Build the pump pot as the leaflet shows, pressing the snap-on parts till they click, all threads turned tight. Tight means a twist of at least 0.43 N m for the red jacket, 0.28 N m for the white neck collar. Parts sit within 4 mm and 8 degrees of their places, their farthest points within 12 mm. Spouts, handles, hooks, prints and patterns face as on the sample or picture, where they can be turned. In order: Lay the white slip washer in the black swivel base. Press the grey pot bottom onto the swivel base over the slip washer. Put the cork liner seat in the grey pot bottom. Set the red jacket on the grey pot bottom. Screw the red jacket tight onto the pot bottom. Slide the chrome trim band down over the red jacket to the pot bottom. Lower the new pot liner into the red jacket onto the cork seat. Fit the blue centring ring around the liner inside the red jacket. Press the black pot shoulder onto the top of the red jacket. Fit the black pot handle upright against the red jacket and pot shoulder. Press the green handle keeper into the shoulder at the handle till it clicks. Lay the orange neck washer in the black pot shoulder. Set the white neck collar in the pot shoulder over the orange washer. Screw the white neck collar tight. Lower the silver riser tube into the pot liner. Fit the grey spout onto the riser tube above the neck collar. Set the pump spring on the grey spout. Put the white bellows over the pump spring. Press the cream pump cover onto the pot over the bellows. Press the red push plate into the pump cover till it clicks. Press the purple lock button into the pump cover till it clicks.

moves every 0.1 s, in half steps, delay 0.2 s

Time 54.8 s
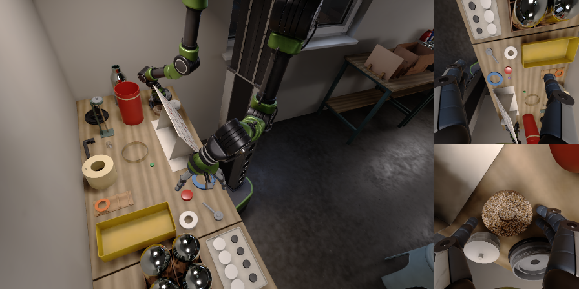C548 R431753547500600500404500527100t500441645i512558647m488558646e477650515 L503664350500600500401500483126t500575645i512426647m488426647e555649420

hold
Rt500504500i500497500m500495500
Rt500505500i500496500m500494500
Rt500505500
Rt500505500i500496500m500494500
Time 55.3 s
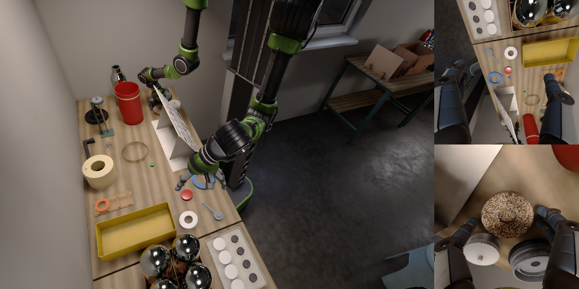C548 R431753547500600500404500527097t500442645i512557647m488556646e476650516 L503664350500600500401500483126t500575645i512426647m488426647e555649420

Rt500505500i500496500m500494500
Rt500505500i500496500m500494500
Rt500505500i500496500m500494500
Rt500501500i500496500m500499500
Ri500496500
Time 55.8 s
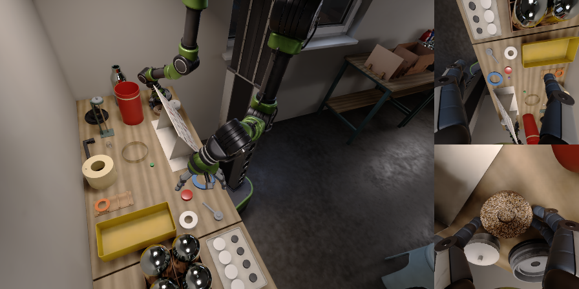C548 R431753547500600500404500527085t500448645i512552647m488549646e476650516 L503664350500600500401500483126t500575645i512426647m488426647e555649420

Ri500496500
Rt500506500i500498500m500496500
Rt500512500i500494500m500492500
R500494502t500517499i500491500m500488500
R500472504500498500500t500515500i500490500
R497448508500494500500t500515499i500488500m500486500
R488428525500482500500
R479424548500468500500
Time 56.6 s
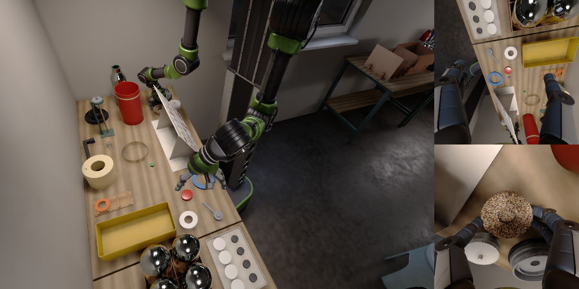C548 R431752547500600500404500527080t500452645i512549647m488548646e477650515 L503664350500600500401500483126t500575645i512426647m488426647e555649420

R476430581500454500500
R476444607500448500500
R484464626500444500500
R489484634502442500500
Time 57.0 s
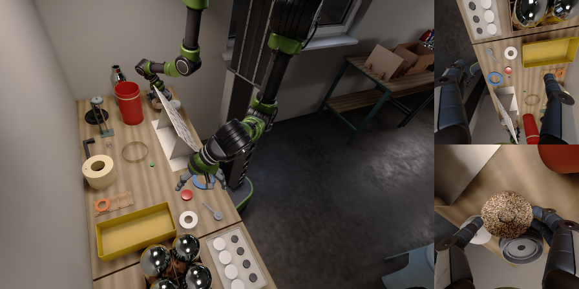C548 R428741553500600500401500513080t500452645i512549647m488548646e478650515 L503664350500600500401500483126t500575645i512426647m488426647e555649420

R497504629502444500500
R501516616502446500500
R505522590502454500500
R504524566502462500500
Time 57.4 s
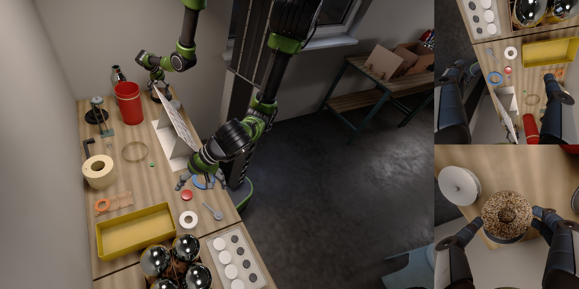C548 R425737574500600499402500481080t500452645i512549647m488548646e471649521 L503664350500600500401500483126t500575645i512426647m488426647e555649420

R504518538502476500500
hold
hold
hold
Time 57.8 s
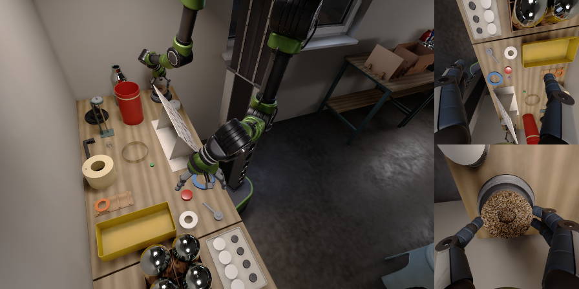C548 R426740586500600499408500460080t500452645i512549647m488548646e467647527 L503664350500600500401500483126t500575645i512426647m488426647e555649420

hold
R502500500
R502504500
R502508500
R502512500
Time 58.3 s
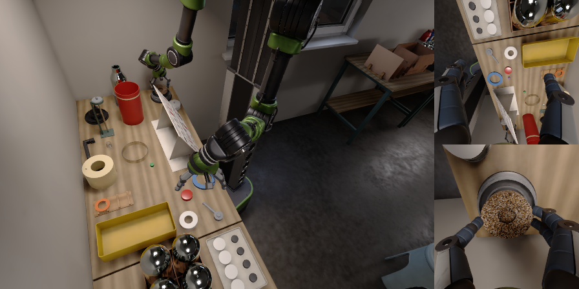C548 R426741587500600500410500457080t500452645i512549647m488548646e467647527 L503664350500600500401500483126t500575645i512426647m488426647e555649420

R502514500
R502514500
R502514500
R502514500
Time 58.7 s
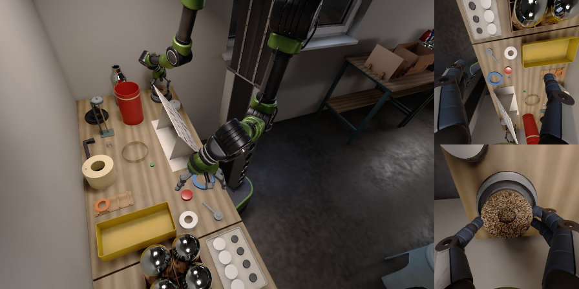C548 R426743587500600500410500457080t500452645i512549647m488548646e466647528 L503664350500600500401500483126t500575645i512426647m488426647e555649420

R502514500
R502514500
R502514502
R502514502
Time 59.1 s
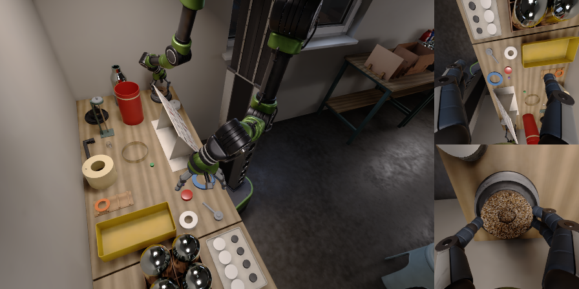C548 R426745587500600500410500457080t500452645i512549647m488548646e465647529 L503664350500600500401500483126t500575645i512426647m488426647e555649420

R502510502
R502506500
hold
hold
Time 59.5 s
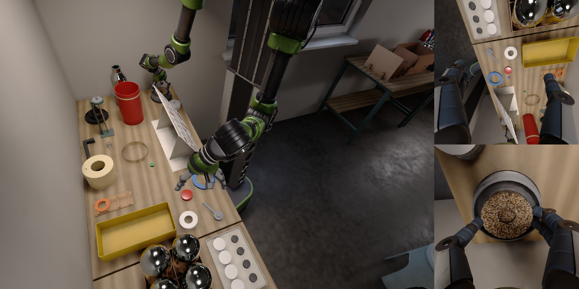C548 R426748587500600500410500457080t500452645i512549647m488548646e463646530 L503664350500600500401500483126t500575645i512426647m488426647e555649420

hold
Rt500508500i500494500m500492500
Rt500501500i500499500m500499500
Rt500499500i500501500m500501500
R502496500t500498500i500503500m500503500
R502480500t500498500
R502464500
